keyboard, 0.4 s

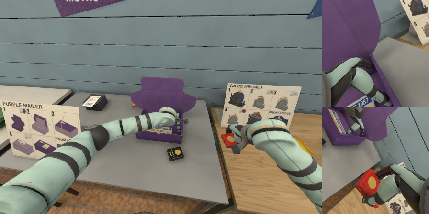R 298 440 274, 20 98 2, -6 -1 100, 53, tips 13 7 105, 18 72 105, 3 73 105. L 99 543 445, 33 94 -4, -10 0 -99, 81, tips 13 10 103, 18 -90 104, 3 -90 105. Base. Head 9 35. Camera 599, -1 67 74, 100 2 0

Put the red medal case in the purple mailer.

R> x15 L> d45 s6 index 0 2 0
